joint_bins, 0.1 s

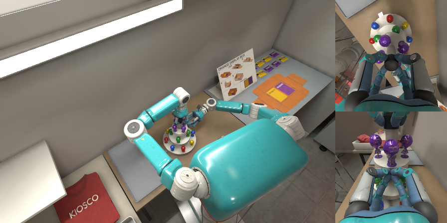R joints 44 31 -54 82 -47 51 -131, 429 18 167, -17 97 -17, 72 1 -70, 6, tips 0 -11 121, 8 0 121, 0 8 121, -8 0 121. L joints 84 36 -64 101 90 -97 -68, 418 78 260, 1 0 -100, 86 50 1, 25, tips 0 20 123, 19 0 123, 0 -18 122, -19 0 122. Torso joints 503. Base. Camera -134 410 1163, 56 -26 -79, -45 -89 -3

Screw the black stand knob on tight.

128 128 128 128 128 128 128 23 128 126 129 131 128 130 128 131 129 125 128 130 128 128 128 128 128 128 114 20 128 128 128 128 128 128 128 128 128 128 128 128 128 128 128 128
